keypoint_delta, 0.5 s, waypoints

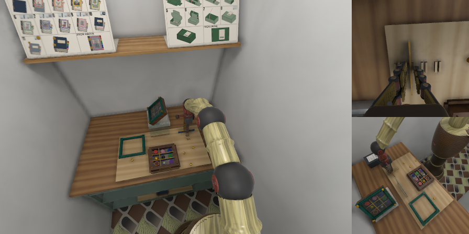R 91 932 707, 0 100 0, 19 0 -98, 16. Base. Camera 988, 0 74 67, 100 0 0

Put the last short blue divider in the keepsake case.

R500500499503500486497500517 B500500500
